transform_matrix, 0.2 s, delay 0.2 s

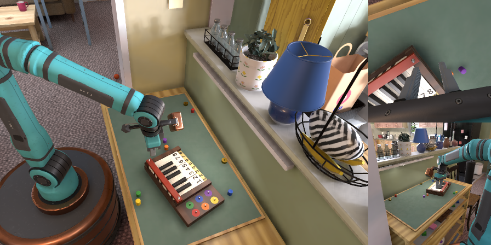R 520 95 101, -7 14 -99, -56 81 16, 36. Camera 805 -502 863, -19 70 -68, 95 31 5
matrix: -0.824 -0.562 -0.070 0.520 -0.566 0.812 0.144 0.095 -0.024 0.159 -0.987 0.101; gripper: 0.036

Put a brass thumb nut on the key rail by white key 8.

matrix: -0.578 -0.811 -0.091 0.502 -0.809 0.555 0.191 0.146 -0.104 0.184 -0.977 0.103
